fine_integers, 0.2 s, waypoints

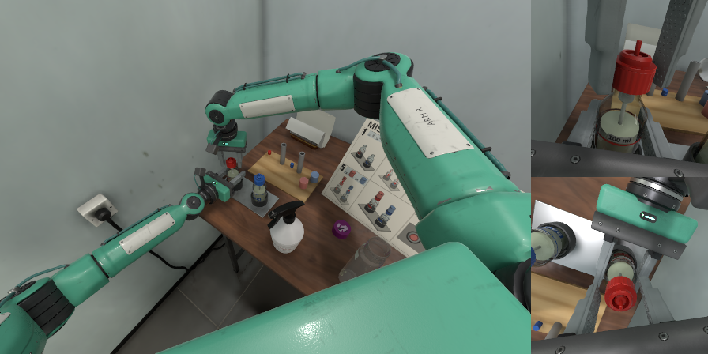R 658 -79 131, 0 0 -100, 40 91 0, 47. L 671 -93 71, 58 -80 -13, -81 -59 0, 45. Base. Head -18 49. Camera 130 -24 668, 62 -20 -76, -31 -95 0
65784,-7922,13096,6492,30711,-7,4670,67064,-9319,7102,17744,-9050,15645,4522,0,0,0,-3192,8615

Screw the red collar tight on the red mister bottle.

65798,-7898,13093,-172,31399,4,670,67061,-9333,7109,17741,-9064,15656,3557,3,-4,-1,-3192,8615
